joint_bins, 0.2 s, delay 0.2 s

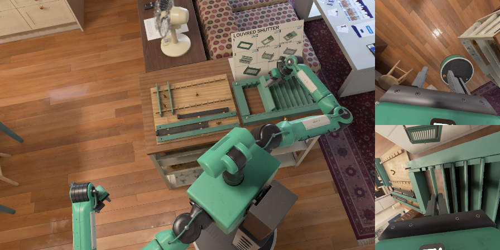R joints 118 125 -113 101 -71 83 16, 297 -646 92, 35 46 -81, -50 -64 -58, 6. L joints 99 81 -78 122 -78 107 42, 424 419 269, 0 0 -100, -1 -100 0, 52. Torso joints 611. Base. Camera -121 289 1504, 38 -28 -88, -73 -67 -10

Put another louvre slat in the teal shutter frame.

128 128 128 128 128 127 128 1 128 128 128 128 128 128 128 121 128 128 128 128
